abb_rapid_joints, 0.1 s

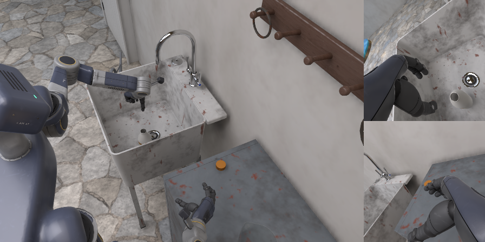R joints 68 70 -123 104 8 7 120, 441 -61 1024, -6 89 -45, 100 9 4, 94, tips 15 -7 124, 21 101 125, 4 101 125, -13 102 122, -28 101 104. L joints 68 80 -112 79 51 -85 123, 437 520 942, 0 0 -100, 18 -98 0, 58, tips 15 -10 124, 24 -83 126, 6 -83 126, -10 -40 66, -21 -39 60. Torso joints 689. Camera 212 -541 2002, 26 61 -75, 91 -41 -3
T_ROB_R: MoveAbsJ [68.5,69.6,-123.1,104.1,8.5,7.2,120.2], vmax, fine, tool0;
T_ROB_R: g_MoveTo 94.0;
T_ROB_R: Set_thumb [14.9,-7.5,124.1];
T_ROB_R: Set_index [20.7,101.5,125.2];
T_ROB_R: Set_middle [3.9,101.5,125.3];
T_ROB_R: Set_ring [-12.7,102.1,121.7];
T_ROB_R: Set_little [-27.7,100.8,104.2];
T_ROB_L: MoveAbsJ [67.5,80.2,-111.6,78.6,50.5,-85.3,122.6], vmax, fine, tool0;
T_ROB_L: g_MoveTo 58.0;
T_ROB_L: Set_thumb [15.1,-10.3,124.3];
T_ROB_L: Set_index [24.1,-83.4,125.5];
T_ROB_L: Set_middle [6.1,-83.4,125.7];
T_ROB_L: Set_ring [-10.1,-40.2,66.1];
T_ROB_L: Set_little [-21.4,-38.7,59.6];
Set_torso [688.5];

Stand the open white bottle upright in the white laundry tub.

Stop;
